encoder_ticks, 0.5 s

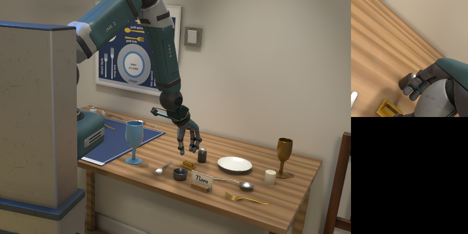R joints 31 44 118 -20 -2, 521 -259 68, -3 -2 -100, 87 -50 -1, 35, tips 16 22 124, 21 72 126, 5 72 125. Torso joints 668. Base. Camera -749 -501 583, 93 22 -29, 24 -97 6
2406,2552,3396,1823,2024,35,16,22,124,21,72,126,5,72,125,668,0,0,2048

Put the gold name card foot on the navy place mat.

2409,2574,3390,1804,2019,35,15,21,124,21,72,126,5,72,125,668,0,0,2048
